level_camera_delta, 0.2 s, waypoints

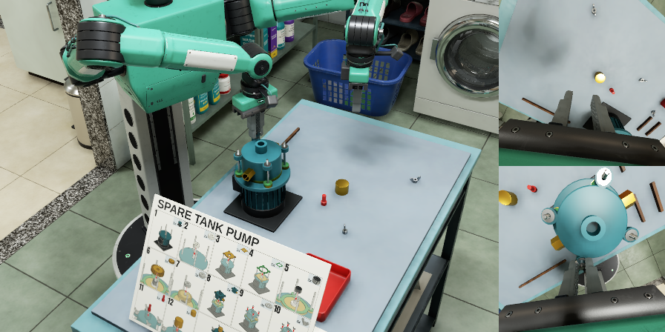R -19 905 1305, -1 100 0, -81 -1 -59, 12. L 249 864 1362, 0 100 0, -16 0 -99, 30. Base. Camera 1123, -2 61 79, 100 4 0

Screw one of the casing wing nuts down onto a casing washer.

R499501500499555501495 L500500500 B500500500
